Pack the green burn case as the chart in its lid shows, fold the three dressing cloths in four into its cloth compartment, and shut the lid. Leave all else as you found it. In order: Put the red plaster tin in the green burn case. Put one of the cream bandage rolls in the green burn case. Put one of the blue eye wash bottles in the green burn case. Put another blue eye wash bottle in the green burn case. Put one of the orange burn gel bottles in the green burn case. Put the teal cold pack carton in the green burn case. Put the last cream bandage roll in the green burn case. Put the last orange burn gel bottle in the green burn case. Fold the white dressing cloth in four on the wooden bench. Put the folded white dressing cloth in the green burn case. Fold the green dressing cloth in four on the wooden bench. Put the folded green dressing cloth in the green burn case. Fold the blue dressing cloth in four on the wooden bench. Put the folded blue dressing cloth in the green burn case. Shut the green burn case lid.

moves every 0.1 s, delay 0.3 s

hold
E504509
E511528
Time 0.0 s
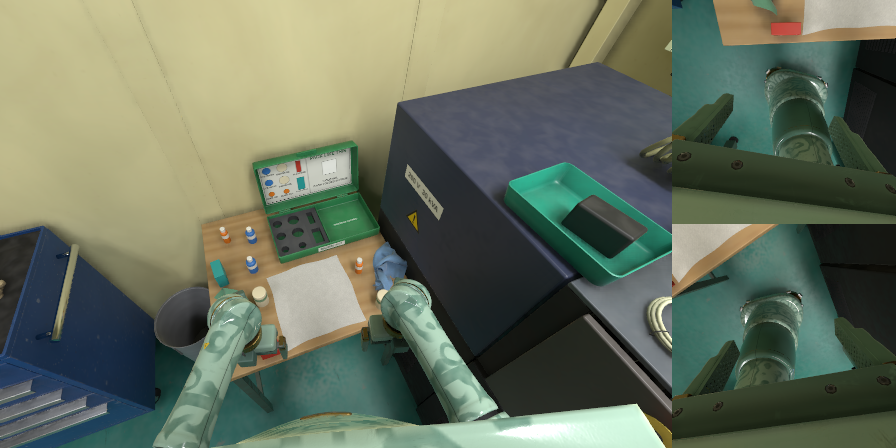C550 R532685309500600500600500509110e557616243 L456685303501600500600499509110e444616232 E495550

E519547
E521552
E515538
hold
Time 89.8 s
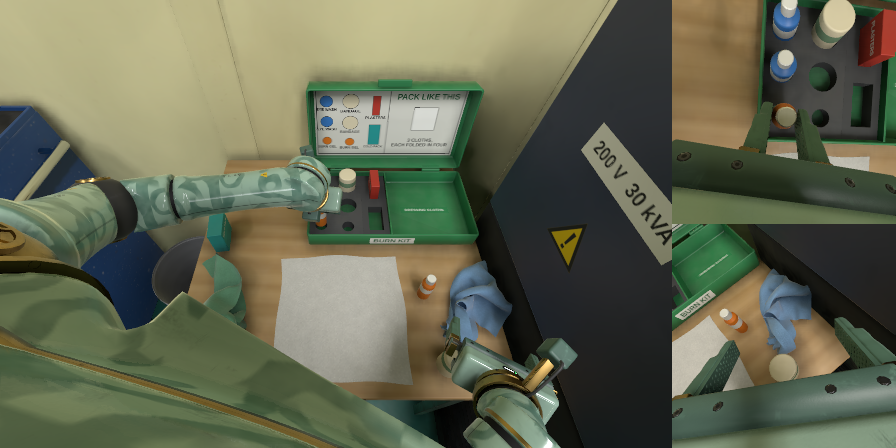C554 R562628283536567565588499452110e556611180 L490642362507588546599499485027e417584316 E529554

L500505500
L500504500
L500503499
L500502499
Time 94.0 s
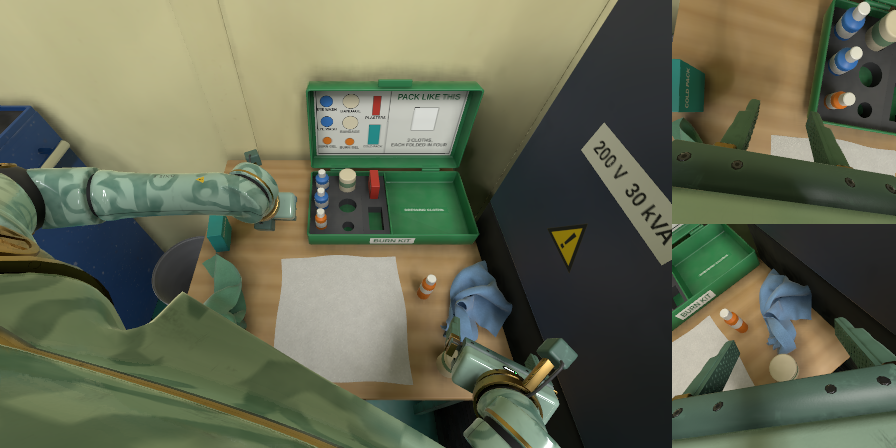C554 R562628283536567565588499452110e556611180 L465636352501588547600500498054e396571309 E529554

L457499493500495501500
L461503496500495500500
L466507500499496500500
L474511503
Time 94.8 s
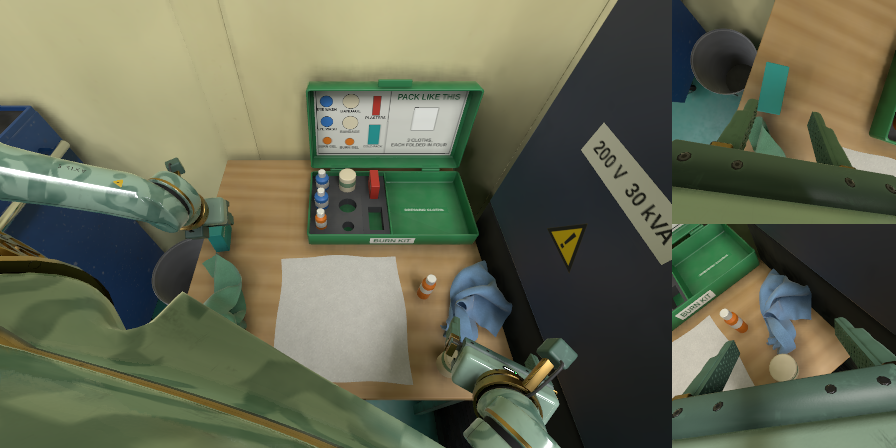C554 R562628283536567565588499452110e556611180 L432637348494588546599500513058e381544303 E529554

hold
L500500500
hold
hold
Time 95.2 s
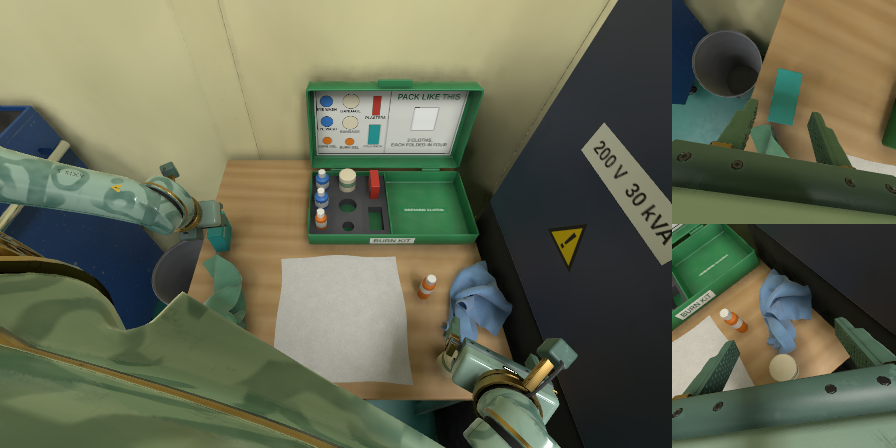C554 R562628283536567565588499452110e556611180 L428641350494588547599500513058e381545303 E529554

L500501501
L500504502
L499508505
L499512506
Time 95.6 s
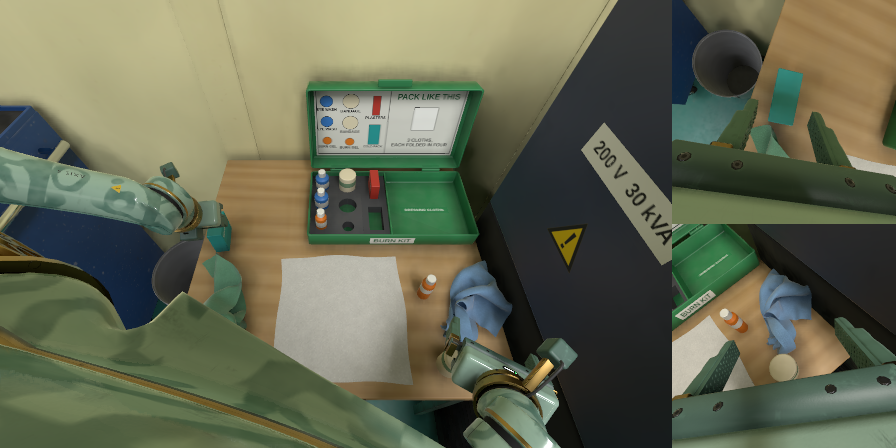C554 R562628283536567565588499452110e556611180 L428641350494588547599500513058e381545303 E529554

L499515508
L499517509
L499516508
L499514507
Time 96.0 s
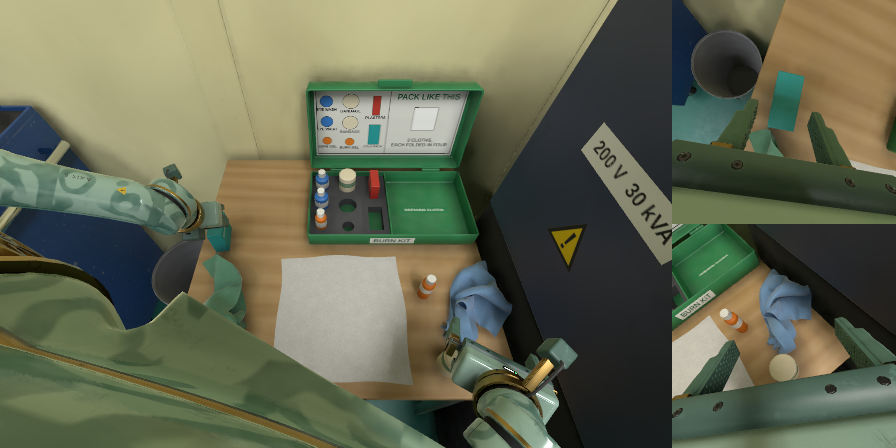C554 R562628283536567565588499452110e556611180 L428644352494588547599500513058e382548303 E529554

L499510505
L500506503
hold
hold
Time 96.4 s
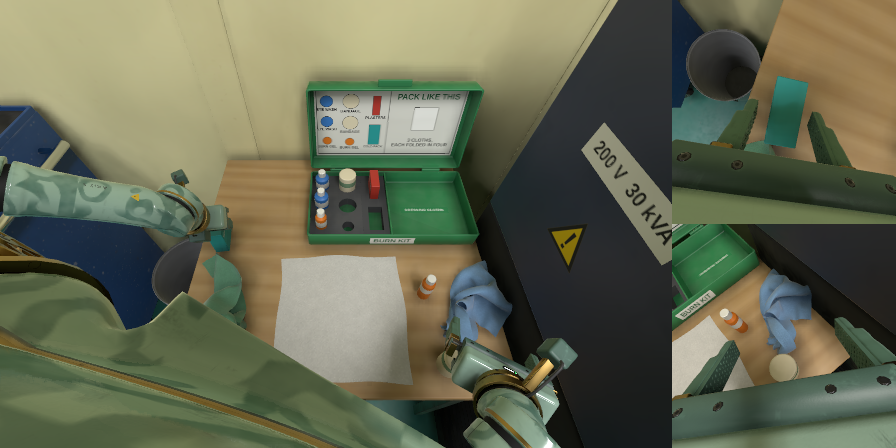C554 R562628283536567565588499452110e556611180 L427651355494588547599500513058e383555303 E529554

L500500500
hold
L500500500500499500495
hold
L500499500500500500495
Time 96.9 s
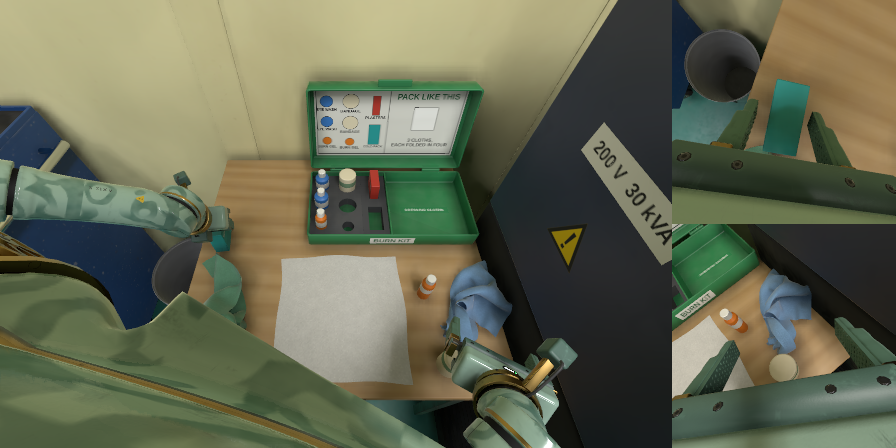C554 R562628283536567565588499452110e556611180 L427653356494588547599500513058e384556303 E529554

hold
L500500499500500500495
L500500499
L500500500500500500495
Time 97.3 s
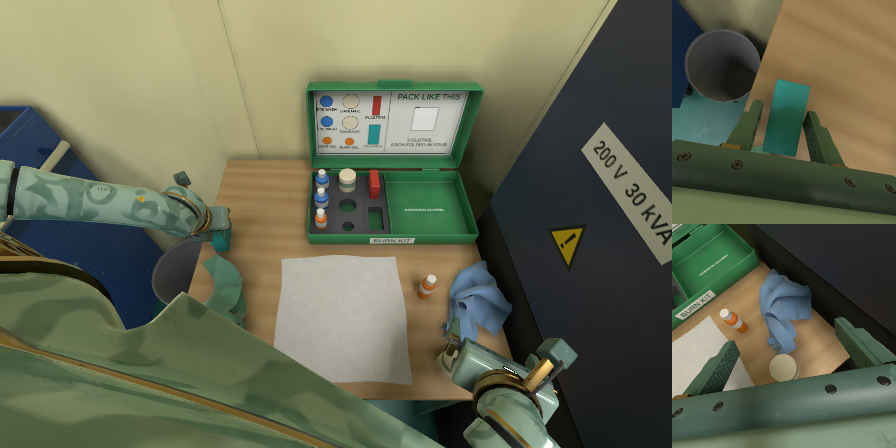C554 R562628283536567565588499452110e556611180 L427652356494588547599500514048e384556303 E529554

L500499500
L500499500500500500495
hold
L500500500500500500495
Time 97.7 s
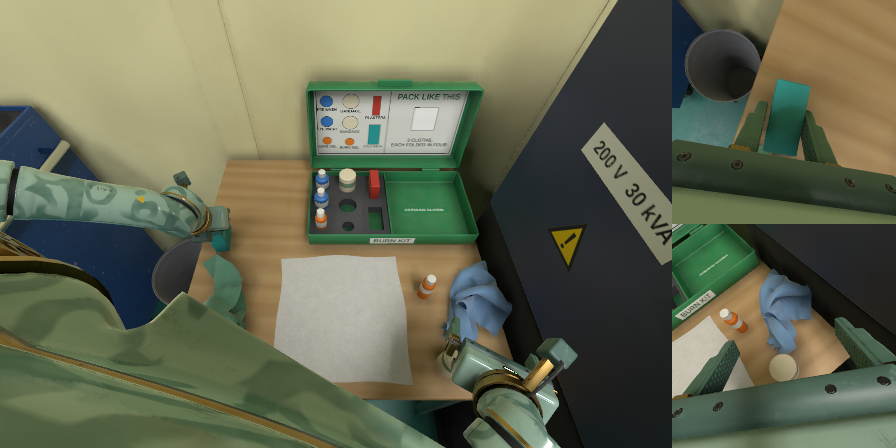C554 R562628283536567565588499452110e556611180 L427653356494588547599500514038e384556303 E529554

hold
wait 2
L500497500
L500493500
L500486501
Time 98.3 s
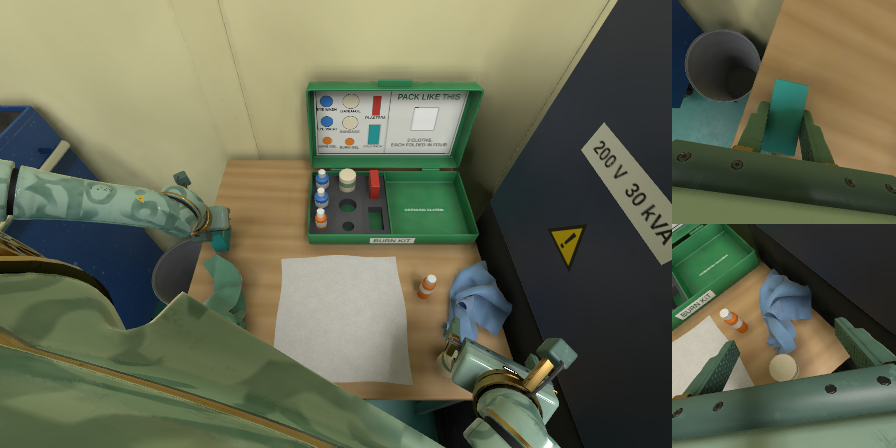C554 R562628283536567565588499452110e556611180 L427653356494588547599500514034e384556303 E529554

L501481501
L503477501
L506475501
L513473502
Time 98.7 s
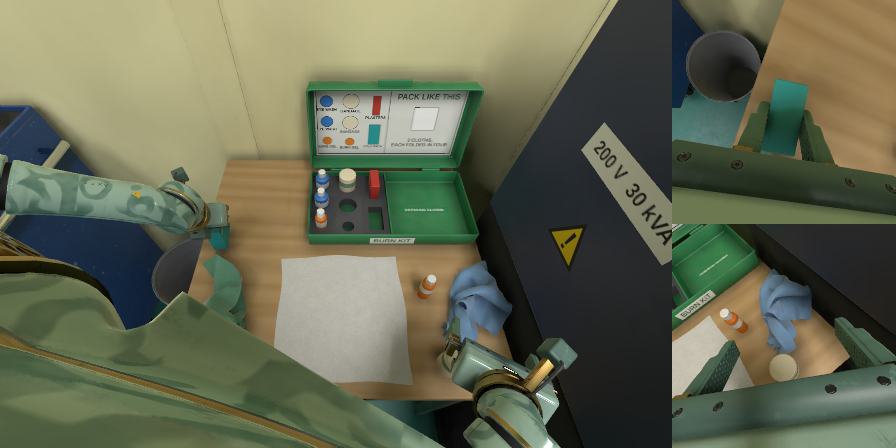C554 R562628283536567565588499452110e556611180 L427649356494588547599500514034e383554303 E529554

L521473502
L529474501
L534475501
L537476501
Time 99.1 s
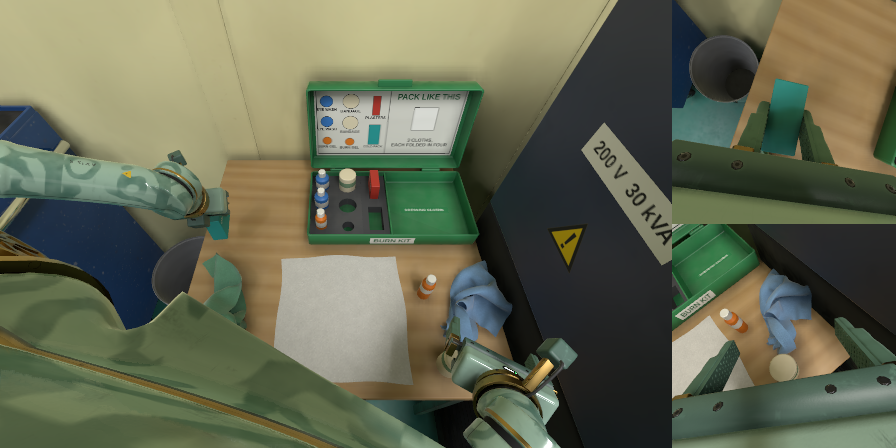C554 R562628283536567565588499452110e556611180 L431638357494588547599500514034e382548304 E529554

L538478502e515523511
L540483502500501500500e520526514
L542487503500502500500
L544493503500502500500
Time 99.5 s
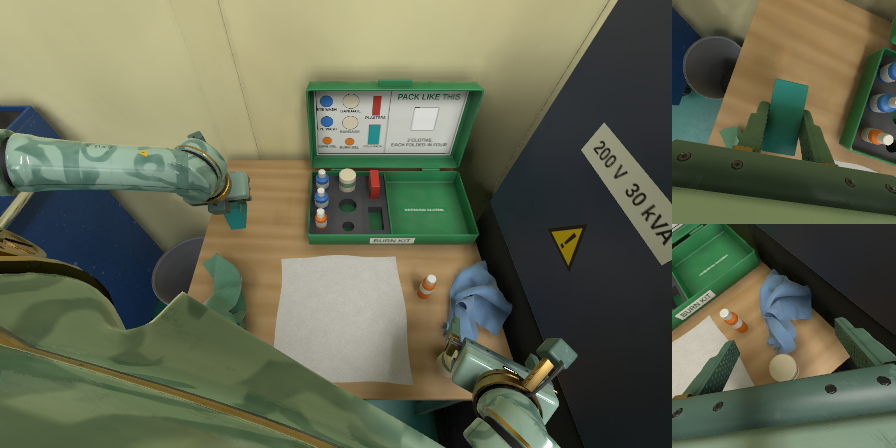C554 R562628283536567565588499452110e556611180 L445628357494588546599500513034e385553306 E529554

L544496504500503500500
L545499504500503500500
L545500503500503500500
L545500503501503500500
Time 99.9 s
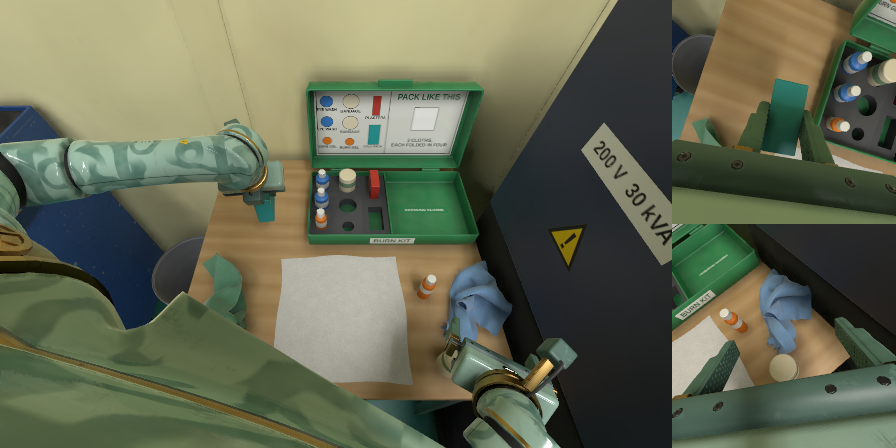C554 R562628283536567565588499452110e556611180 L463624359495589546599500511034e395565312 E529554

L545499503501503499500
L545499503500503499500
L545499503500503500500
L545500503500503500500
